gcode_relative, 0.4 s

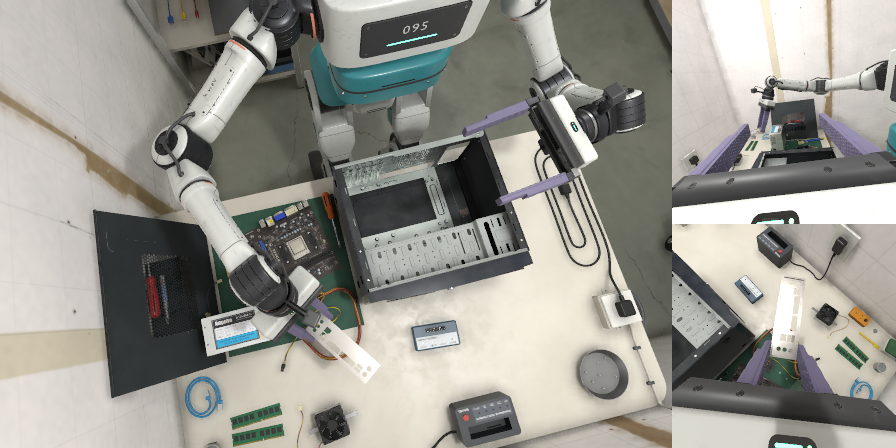R 618 -310 970, 35 24 -91, 58 -82 0, 47. L 423 56 1152, 11 -99 -7, -99 -11 0, 128. Base. Camera 609 -260 1802, -22 5 -97, 25 97 -1

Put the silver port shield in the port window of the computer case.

T1 G91 G1 X-61.6 Y56.7 Z11.1 A9.4 B6.0 C-1.1 S37.1
T2 G91 G1 X8.0 Y-0.8 Z-10.5 A7.6 B-10.4 C-3.9 S88.0
